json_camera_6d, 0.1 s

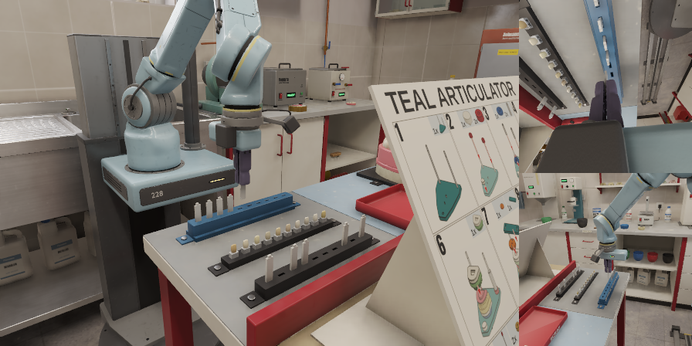R -29 7 592, -1 95 32, -61 -26 75, 2. Base. Camera 283, 1 -95 -32
{"arm": {"position": [-0.029, 0.007, 0.592], "rotation": [-0.792, 0.187, -0.582, -0.611, -0.255, 0.749], "gripper": 0.002}, "base": [0.000, 0.000, 0.000]}

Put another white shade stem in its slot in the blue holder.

{"arm": {"position": [-0.034, 0.016, 0.600], "rotation": [-0.792, 0.186, -0.582, -0.611, -0.259, 0.748], "gripper": 0.000}, "base": [0.000, 0.000, 0.000]}
